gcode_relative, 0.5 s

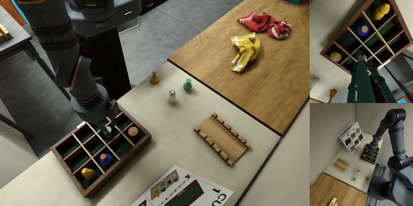R 450 -199 84, 0 0 -100, 14 -99 0, 42. Base. Camera 780 -206 672, -45 30 -84, 59 80 -3

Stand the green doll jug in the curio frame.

G91 G1 X1.9 Y106.8 Z14.3
